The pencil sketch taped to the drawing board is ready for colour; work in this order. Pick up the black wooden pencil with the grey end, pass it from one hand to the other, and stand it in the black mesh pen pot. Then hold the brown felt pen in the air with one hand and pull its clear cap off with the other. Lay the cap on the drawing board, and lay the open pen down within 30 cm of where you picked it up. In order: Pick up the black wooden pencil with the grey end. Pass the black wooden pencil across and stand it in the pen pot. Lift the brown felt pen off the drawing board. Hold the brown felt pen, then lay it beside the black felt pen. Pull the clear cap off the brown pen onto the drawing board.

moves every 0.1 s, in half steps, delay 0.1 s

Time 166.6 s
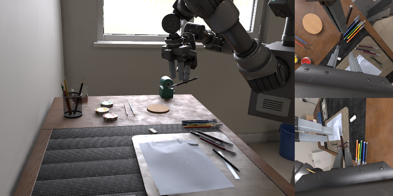C518 R543571536491565424466570563007e591538634 L532565523515599504564493423033e541488459

R520516496509488522500
R512510499505492512500
R506504501 L500500500
hold
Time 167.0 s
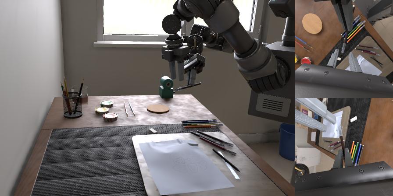C518 R547574535486569429448556564007e592537636 L532565523515599504564494424033e541489459

hold
hold
L502510501
L504520502
L505532503501500498500
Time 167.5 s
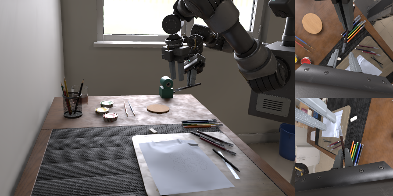C518 R547575535487569429448556564007e592537636 L532566523515599504564494423033e540489459

L505538503
L505540503
L505532503501498498500
L505522503
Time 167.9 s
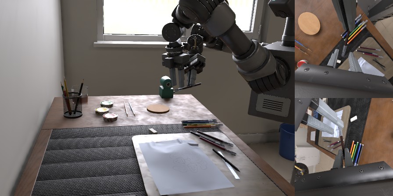C518 R547575535487569429448556564007e592537636 L533574524516599504564493423033e537493459

L504512502
L502506501
hold
hold
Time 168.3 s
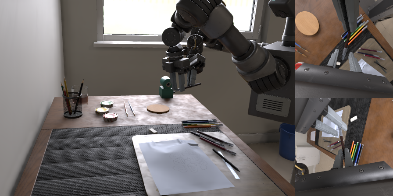C518 R547575535487569429448556564007e592537636 L534577524516599505565493424033e536494459

L500500500500500500468
hold
hold
hold
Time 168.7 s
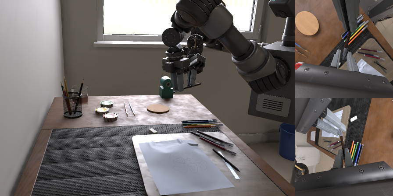C518 R547575535487569429448556564007e592537636 L533577524516599505565493424014e536494459

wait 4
R504500502 L496498498
R507500504 L494498495e496508496
R515500510 L487500489
R517500515500500500500 L483502485
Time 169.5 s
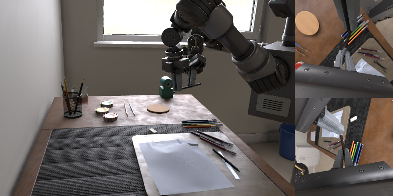C518 R548575536486569429448556564007e592537636 L533576523517598505565493424010e536494459

R519500516 L483500485
R515498514 L485500486
R513498511 L489500490
R507498508 L492500494
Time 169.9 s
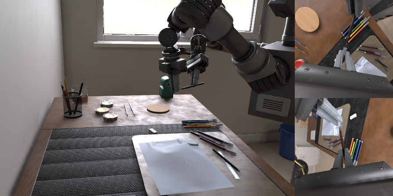C518 R551574539486569429448556564007e594538640 L530577520516599505565493424010e535495456

hold
hold
hold
L496510489499496502500
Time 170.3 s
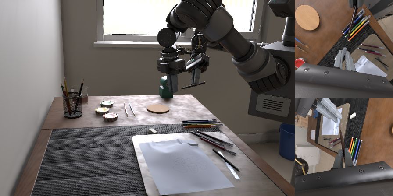C518 R552574540486569429448556564007e594538641 L528577520516599505565493424010e535496456

R500502500502500501500 L492520476499488502500
R496514500505502503500 L487530455498476504500
R491528500510504507500 L482538437497462505500
R480550504518508513500 L475544425499450506500
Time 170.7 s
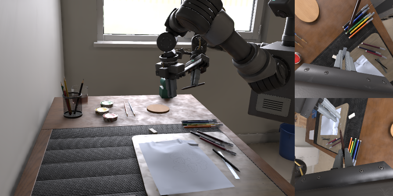C518 R552576540485570431448554566007e594537641 L526581513514599506573494432010e535499452

R470566507529512522500 L473546419498442508500e522542424
R463578511538516526500 L473546419498438508500e531532433
R465580512543520530500 L477546426499438506500e532530440
R469576513542520532500 L480550436500444504500e524538447
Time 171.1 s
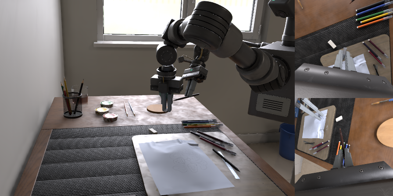C518 R545590541468580449448530580007e592536635 L521591497506599510595497468010e539508436

R472570511535516529500 L481554448500454504500e514548454
R480566508526512520500 L486558462500468504500
R487566507516508513500 L490560475501480503500
R494556504508504506500 L496554489499490502500
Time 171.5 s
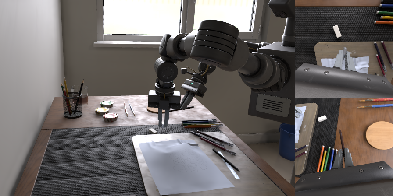C518 R540605543450582472454503589007e587535623 L517602487501599512600500497010e542518426

R499544502 L499544497
R502530501 L502532501
R499520502 L500520500
R500510500 L500510500
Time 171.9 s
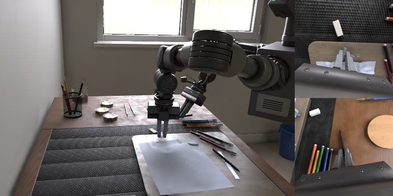C518 R540613544448582474455500589007e586541620 L517611487500599511600500500010e540523426

hold
hold
L502500501500500500521
hold
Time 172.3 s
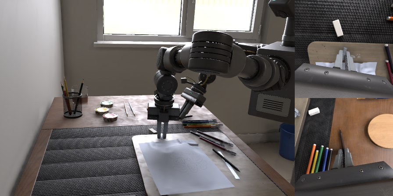C518 R540614544448581474455500589007e586542620 L517612486500599511600500500010e540524426

hold
L500500500
R500502500500500500523 L500498500
L500488500
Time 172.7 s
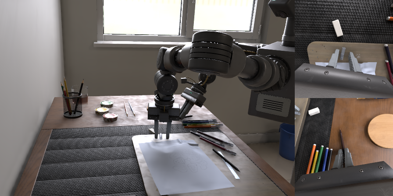C518 R540614544448581474455500589007e586542620 L517612487500599511600500500031e540524425

L500474500
L500452500
R503500495 L501432498500500500506e523448503
R503490495 L500414496e534432504
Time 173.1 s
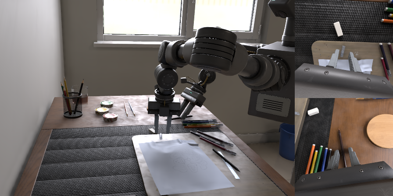C518 R540614544448581474455500589029e586542621 L517605487500599511600500500031e542522425

R501476498 L498408495500500500518e543420508
R504452502 L501418494e540432509
R508432506500500500506 L501430494500500500514
R518420509 L502454496
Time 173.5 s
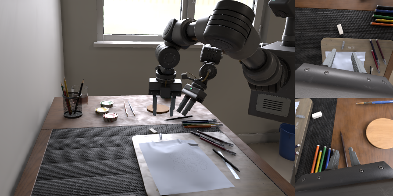C518 R540607544448581474455500589030e586538620 L517587485499599511600501500056e550507426

R527418513500500500518 L499472497
R530426515 L500486500
R526442515500500500512 L500494500
R520460510
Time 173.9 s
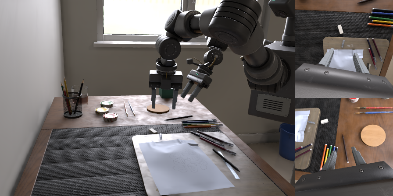C518 R546591546448581474455500589055e590526623 L517582485499599512600501500060e553503426

R510476507
R504488502
hold
hold
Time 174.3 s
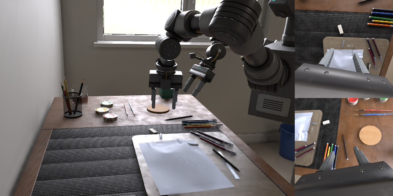C518 R547587547448581474455500589060e592521625 L517582485500599512600501500060e553503426

hold
hold
hold
hold
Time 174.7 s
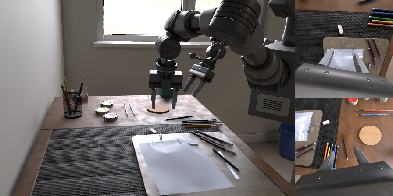C518 R547587547448581474455500589060e592521625 L517582485500599512600501500060e553503426

hold
hold
hold
hold
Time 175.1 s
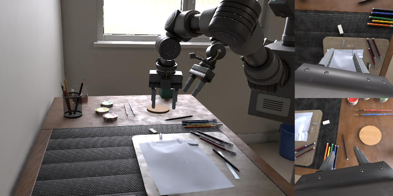C518 R547587547448581474455500589060e592521625 L517582485500599512600501500060e553503426

done
